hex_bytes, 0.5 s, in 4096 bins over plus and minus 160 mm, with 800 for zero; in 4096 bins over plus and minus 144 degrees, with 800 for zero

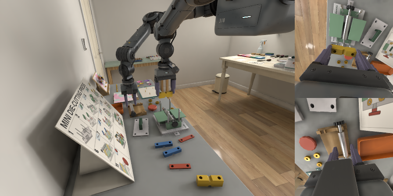R -126 379 749, 0 100 0, -97 0 -23, 40. L 74 282 663, 0 100 -1, -97 0 -23, 73. Base. Camera 439, -3 42 90, 100 7 0

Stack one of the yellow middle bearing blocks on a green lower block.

8008008008008008009237EF802864800800800572800800800
